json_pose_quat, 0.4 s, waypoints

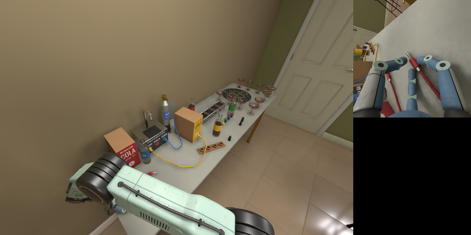R 395 148 20, -41 -71 -57, 29 49 -82, 26, tips 0 -21 147, 19 10 146, -18 10 147. Base. Head -38 38. Camera 38 157 772, 62 -49 -62, -62 -79 0
{"arm": {"position": [0.395, 0.148, 0.020], "rotation": [0.117, -0.234, -0.855, 0.449], "gripper": 0.026, "thumb": [0.000, -0.021, 0.147], "index": [0.019, 0.010, 0.146], "middle": [-0.018, 0.010, 0.147]}, "base": [0.000, 0.000, 0.000], "head": [-0.665, 0.665]}

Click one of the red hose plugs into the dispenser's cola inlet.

{"arm": {"position": [0.395, 0.147, 0.013], "gripper": 0.011, "thumb": [0.000, -0.011, 0.147], "index": [0.014, 0.008, 0.147], "middle": [-0.011, 0.007, 0.146]}}
